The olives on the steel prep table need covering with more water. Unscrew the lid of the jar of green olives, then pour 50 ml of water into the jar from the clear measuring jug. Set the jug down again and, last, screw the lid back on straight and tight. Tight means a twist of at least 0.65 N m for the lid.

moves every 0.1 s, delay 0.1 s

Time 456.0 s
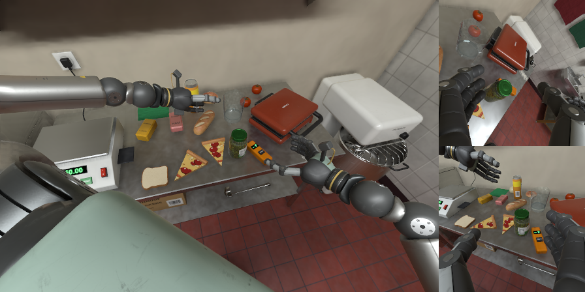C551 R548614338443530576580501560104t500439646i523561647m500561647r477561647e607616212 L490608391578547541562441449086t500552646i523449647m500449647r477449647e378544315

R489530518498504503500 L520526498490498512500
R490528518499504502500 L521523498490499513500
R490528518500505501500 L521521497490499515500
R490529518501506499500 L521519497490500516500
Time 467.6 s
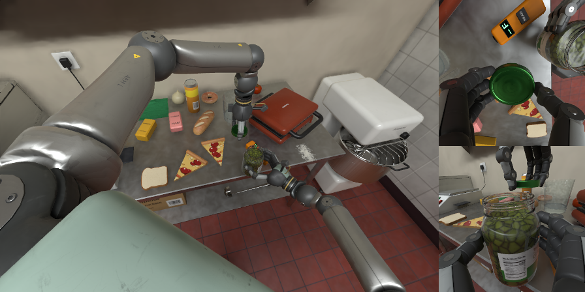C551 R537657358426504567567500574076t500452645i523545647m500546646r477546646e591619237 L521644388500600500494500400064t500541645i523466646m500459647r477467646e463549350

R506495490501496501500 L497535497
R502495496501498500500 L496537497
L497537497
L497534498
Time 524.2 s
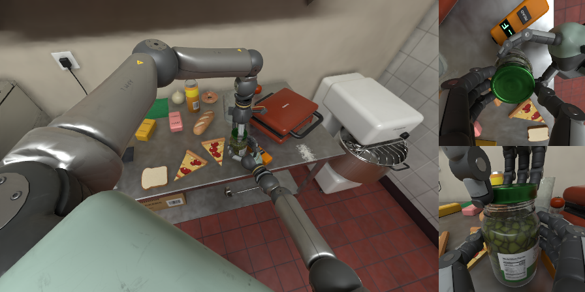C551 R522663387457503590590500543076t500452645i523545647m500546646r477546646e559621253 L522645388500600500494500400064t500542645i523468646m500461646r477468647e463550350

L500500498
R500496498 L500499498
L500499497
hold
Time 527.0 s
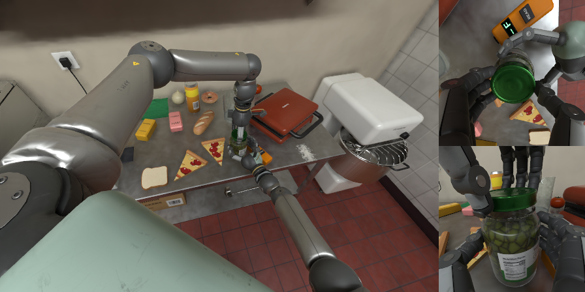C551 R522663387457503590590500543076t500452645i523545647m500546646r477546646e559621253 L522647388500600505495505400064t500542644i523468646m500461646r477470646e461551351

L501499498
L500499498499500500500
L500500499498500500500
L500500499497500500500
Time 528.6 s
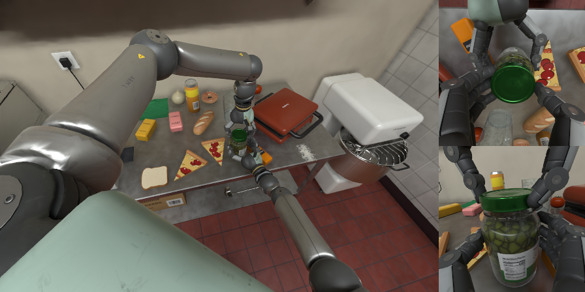C551 R522663387457503590590501543076t500452645i523545647m500546646r477546646e559621253 L523647388501600501400501500064t500542645i523468646m500461646r477470646e464545350

L500499497499545501500
L499500497500545501500
L499500497500545501500
L499500497500545502500
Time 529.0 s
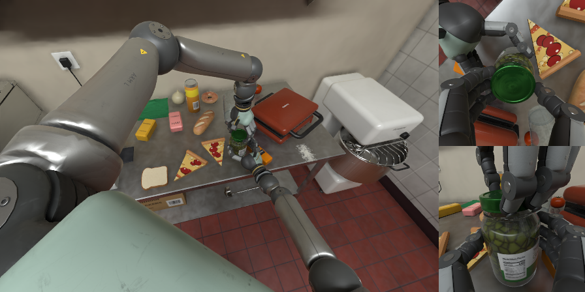C551 R522663387457503590590500543076t500452645i523545647m500546646r477546646e559621253 L523647388501600500423501564064t500542644i523468646m500461646r477470646e465541350

L499500497501545501500
L499499497501545501500
L498499498501545501500
L498500498500545501500
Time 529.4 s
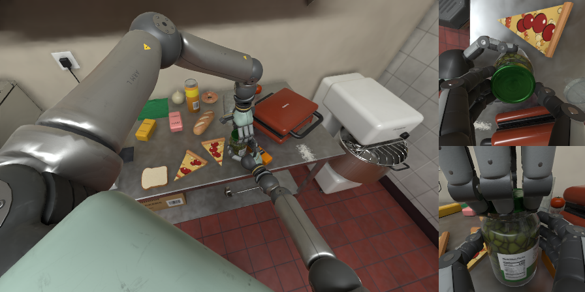C551 R522663387457503590590500543076t500452645i523545647m500546646r477546646e559621253 L523647387501600500480500598064t500542644i523468646m500461646r477469646e468537349

L498500498501545501500
R502496498500500500500 L498499498501544501500
L498499498501545500500
L499500499501544500500
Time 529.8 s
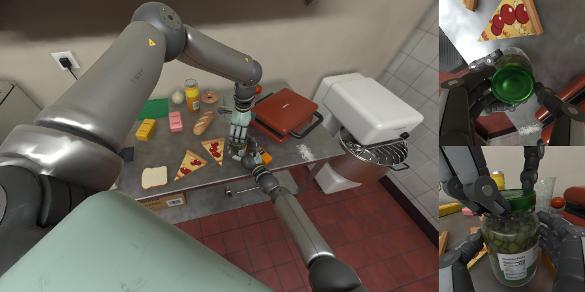C551 R522663387457503590590499543076t500452645i523545647m500546646r477546646e559621253 L522647387501600500546500589064t500542645i523468646m500461646r477470646e470533347

L498500499501544500500
L498499499501541500500
L499499499501534500500
L499499499501527500500
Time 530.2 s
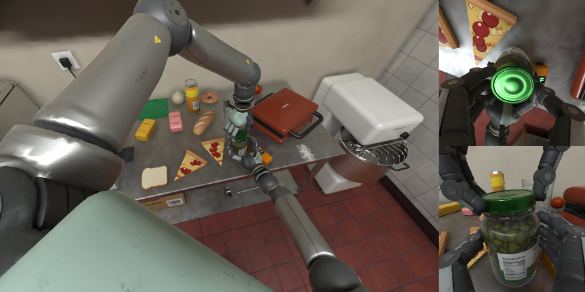C551 R522663387457503590590499543076t500452645i523545647m500546646r477546646e559621253 L522648387500600500589500547064t500542645i523468646m500461646r477470646e473530346

L499500499501521500500
L499500499501516500500
L499499498501515499500
L499499499501515499500
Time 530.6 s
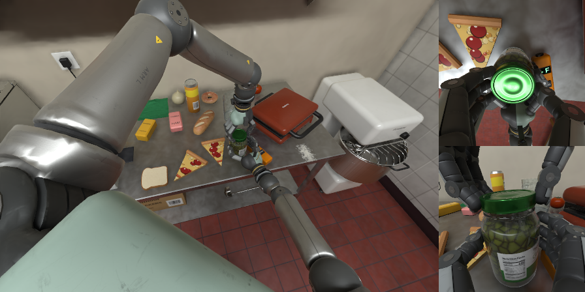C551 R522663387457503590590499543076t500452645i523545647m500546646r477546646e559621253 L522648387500600500597500523064t500542644i523468646m500461646r477470646e473530346

L499500499501515500500
L499500499501516500500
L499500499501516499500
L499500499500516499500
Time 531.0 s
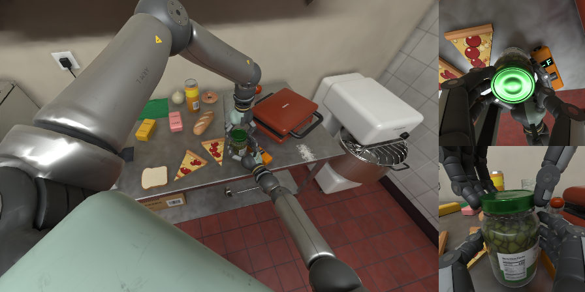C551 R522663387457503590590499543076t500452645i523545647m500546646r477546646e559621253 L522648388500600500600500496064t500542644i523468646m500461646r477470646e473530346

L499499499500515500500
L499500499501516500500
L499500498501517499500
L500500498500518499500
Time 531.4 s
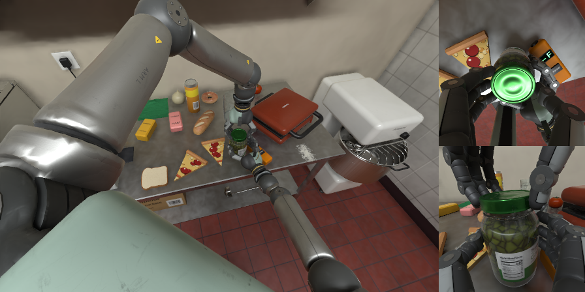C551 R522663387459503591591499541075t500452645i523544646m500545646r477545646e558622253 L522648388500600500597500475064t500543645i523467646m500461646r477470646e473530346

L500500499500518500500
L500500499501519500500i500523494r500514497
L500500500501520499500
L500499499500520499500
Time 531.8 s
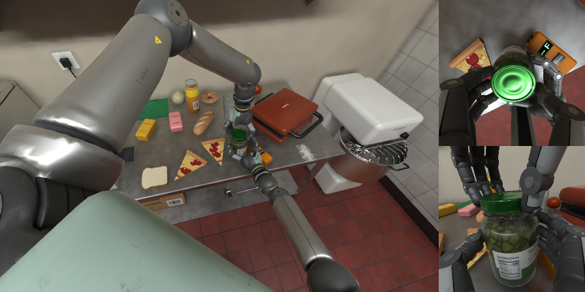C551 R522662388461503592592500539075t500452645i523543646m500544646r477544646e558622253 L521648388500600501589501454064t500543644i523465647m500462646r477473646e473530346

L500499499500520499500i500525493r500511497
L501500500500520499500i500527493r500507498
L502499500500519499500m500517497r500503499
L503499500500517499500
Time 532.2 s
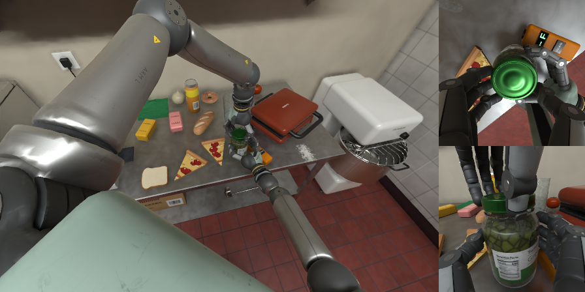C551 R523662388461503592592500539074t500453645i523544646m500545646r477544646e558622253 L521648388500600500575500434060t500542644i523463647m500464646r477480644e472530347

Li500530492r500500501
L503499501501506499500t500467492i500529492m500513498r500506498
L504499501
hold
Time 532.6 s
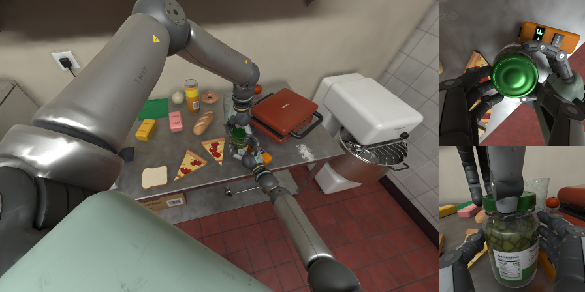C551 R524662388461503592592501539075t500454645i523545647m500546646r477545646e558622253 L521648388500600501570501429057t500540644i523462646m500465646r477484643e472530347

Lt500481497i500519497m500508499r500501500
Lt500497500i500504500m500501500r500497501
Lt500501500i500500501m500499500r500496501
Lt500501500r500496501
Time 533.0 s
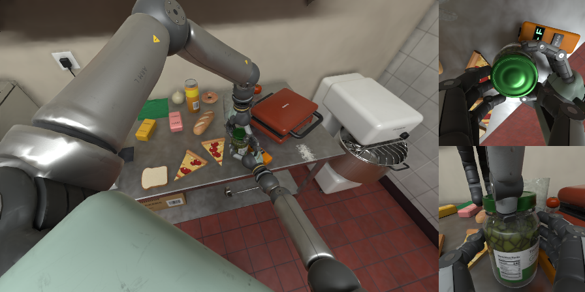C551 R523662388460503591592501540074t500454645i523545647m500546646r477546646e559621253 L521648388500600500569500428061t500542645i523461647m500464646r477484643e472530347

Rm500478498r500478498 Li500500499r500496501
Lt500500499i500500499m500500499r500496501
Lt500503500i500497499m500497500r500494501
Lt500507500i500492500m500493500r500484502
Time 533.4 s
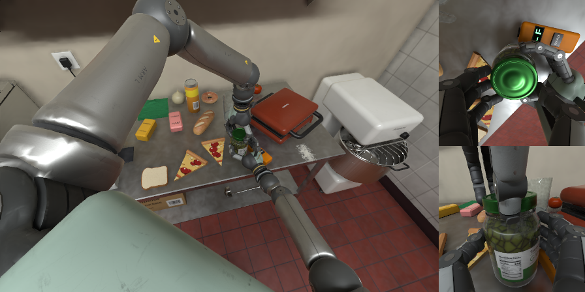C551 R523662387458503591591501542074t500454645i523545647m500546646r477546646e559621253 L521648388500600500568500427065t500544644i523460646m500462646r477480644e472530346

Lt500511500i500490500m500489500r500473501
L502498499500500500500t500515500i500489500m500487500r500466500
Lt500509500m500491500r500473499
L500498498t500503500i500496500r500489500
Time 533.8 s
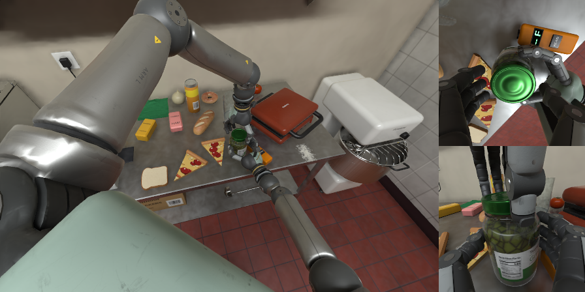C551 R522663387457503590590500543075t500454645i523545647m500546646r477546646e559621253 L522648388500600500568500426090t500557645i523449646m500449646r477447646e473530346

Lt500498500i500499500m500499500r500500501
Lt500497500r500504501
hold
hold
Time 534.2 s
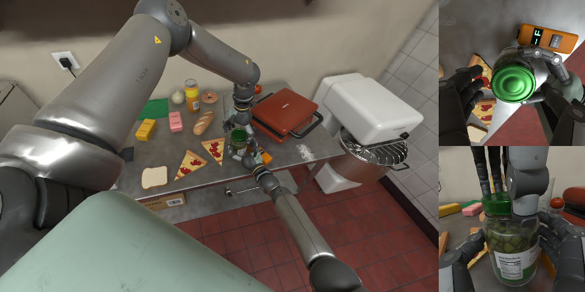C551 R522663387457503590590500543075t500454645i523545647m500546646r477546646e559621253 L522648388500600500568500427089t500554644i523448646m500448646r477447646e473530346

hold
hold
R500498498
hold
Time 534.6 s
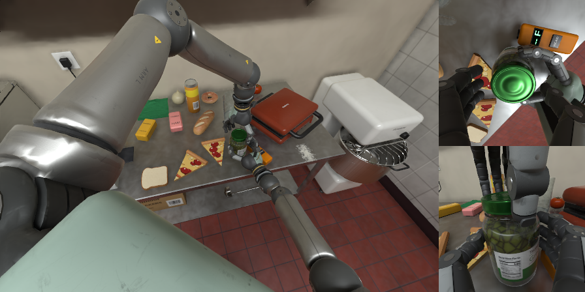C551 R522663387457503590590500543075t500454645i523545647m500546646r477546646e559621253 L522648388500600500568500427089t500554644i523448646m500448646r477447646e473530346

hold
R500496498
hold
hold
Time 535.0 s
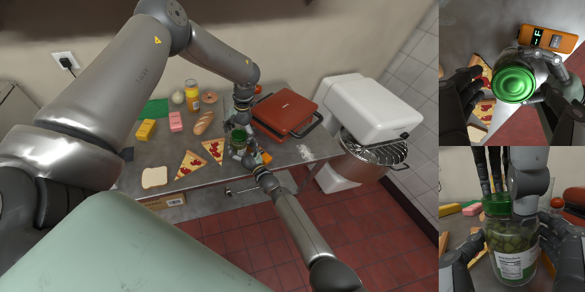C551 R522663387457503590590500543075t500454645i523545647m500546646r477546646e559621253 L522648388500600500568500427089t500554644i523448646m500448646r477447646e473530346

hold
R500498499t500525496i500486499m500485499r500485499 L500495498e499504501
Rt500507500i500496500m500496500r500496500 L500491498e495504502
Rt500499500i500501500m500501500r500501500 L500484498501500500500e493498501
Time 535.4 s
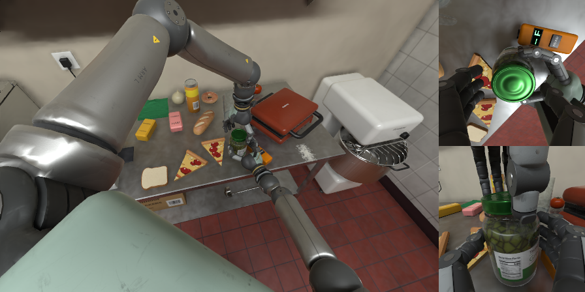C551 R522663387457503590590500543075t500453645i523545647m500546646r477546646e559621253 L521646388500600500568500427089t500554644i523448646m500448646r477447646e471531347

L500477498502499499500e491494501
Ri500501500m500501500r500501500 L499471500504497497500e480492502
Rt500500501i500501500m500501500r500501500 L498469501507496495500e471493503
Rt500498500i500503500m500503500r500503500 L496471503510495493500e465495503
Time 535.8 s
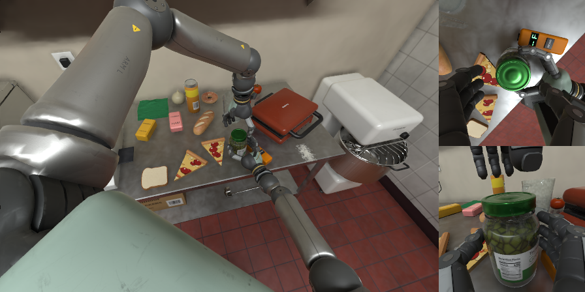C551 R522662387457503590590500543079t500451645i523546647m500548646r477548646e559621254 L521635389505600507571502429089t500554644i523448646m500448646r477447646e461526348

R501500497t500493500i500507500m500507500r500507500 L496473504512493492500e462498502
R503500494t500489500i500510500m500509500r500509500 L497474505512493491500e464501501
R505500490t500488500i500511500m500511500r500511500 L498475504512493492500e467503500
R508497483t500492500i500508500m500507500r500507500 L498478503511494493500
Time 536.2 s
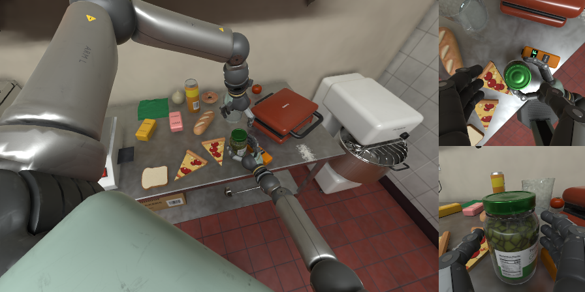C551 R523663385457503590590500543096t500442645i523555647m500556647r477556647e561623251 L520624392516595526578504438089t500554644i523448646m500448646r477447646e444526348

R512493476 L498483502508495494500
R516489468498500499500 L499488501506497496500
R517484465497500498500 L500492500504498498500
R517481465495500498500 L500496499
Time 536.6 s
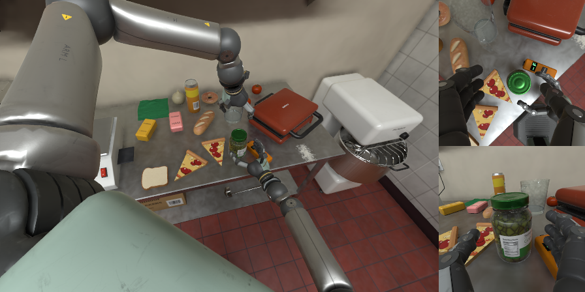C551 R529659373457507590590500543103t500439645i523559647m500560647r477560647e568630234 L519618394520591536582504442089t500554644i523448646m500448646r477447646e438525348

R515480468493500497500
R512481472493500496500
R509483478494499497500e519500481
R507488485496499498500
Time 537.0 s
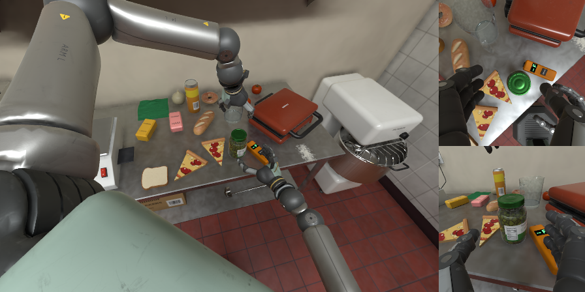C551 R534651361458518589590500543104t500439645i523559647m500560647r477560647e575632221 L519618394520591536582504443089t500554644i523448646m500448646r477447646e438525348

R505492491498500499500
hold
hold
hold
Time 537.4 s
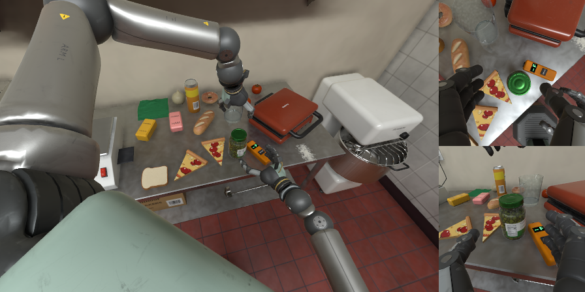C551 R536649359458520589590500543104t500439645i523559647m500560647r477560647e577631219 L519618394520591536582504443089t500554644i523448646m500448646r477447646e438525348

hold
hold
R500499499
hold
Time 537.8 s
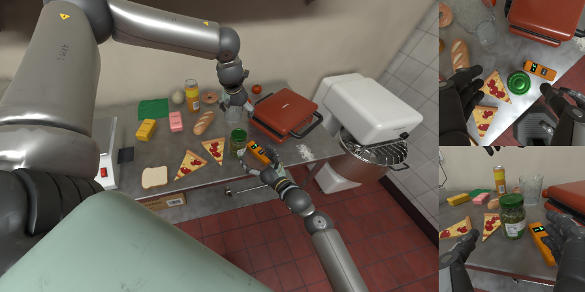C551 R536649359458520589590500543104t500439645i523559647m500560647r477560647e577631219 L519618394520591536582504443089t500554644i523448646m500448646r477447646e438525348

L500499499
hold
hold
hold
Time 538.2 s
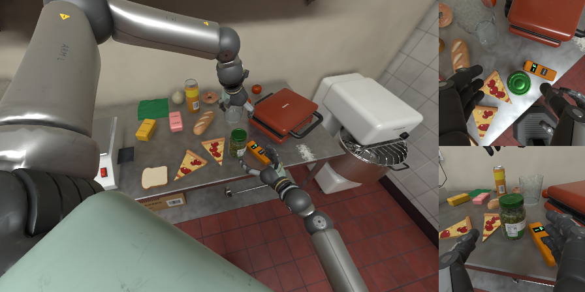C551 R536649359458520589590500543104t500439645i523559647m500560647r477560647e577631219 L519618394520591536582504443089t500554644i523448646m500448646r477447646e438525348

hold
hold
hold
hold
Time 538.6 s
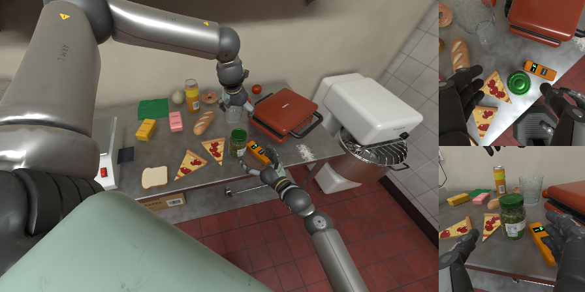C551 R535649359458520589590500543104t500439645i523559647m500560647r477560647e577631219 L519618394520591536582504443089t500554644i523448646m500448646r477447646e438525348

hold
hold
hold
hold
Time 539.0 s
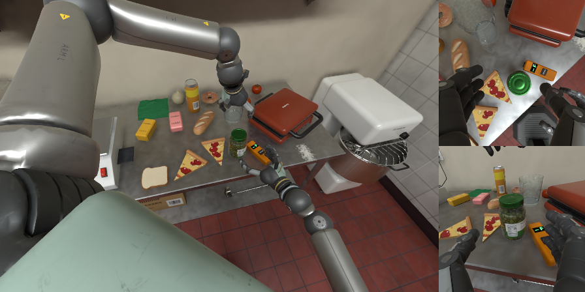C551 R535649359458520589590500543104t500439645i523559647m500560647r477560647e577631219 L519618394520591536582504443089t500554644i523448646m500448646r477447646e438525348

hold
hold
hold
hold
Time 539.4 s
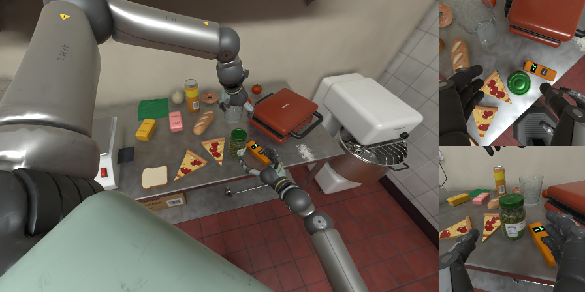C551 R535649359458520589590500543104t500439645i523559647m500560647r477560647e577631219 L519618394520591536582504443089t500554644i523448646m500448646r477447646e438525348

done
